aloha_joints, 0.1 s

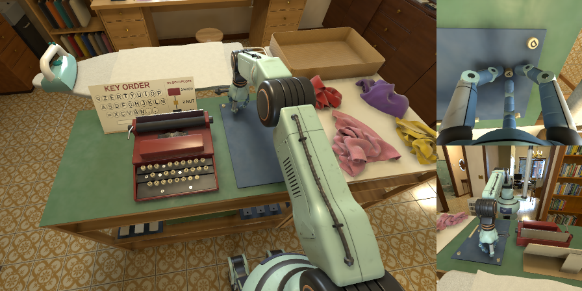R joints -2 63 43 0 62 31, 686 25 848, 6 0 -100, 88 -48 5, 24, tips 0 -21 147, 18 10 147, -17 10 147. Torso joints 277. Base. Head -8 56. Camera 43 200 1515, 55 -8 -83, -14 -99 0
[-0.035, 1.107, 0.755, -0.007, 1.086, 0.534, 0.17, 0.000, -0.021, 0.147, 0.018, 0.010, 0.147, -0.017, 0.010, 0.147, 0.277, 0.000, 0.000, 0.000, -0.138, 0.980]

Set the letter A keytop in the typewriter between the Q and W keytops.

[-0.035, 1.179, 0.594, -0.007, 1.229, 0.532, 0.18, 0.000, -0.021, 0.147, 0.018, 0.010, 0.147, -0.018, 0.010, 0.147, 0.277, 0.000, 0.000, 0.000, -0.138, 0.978]
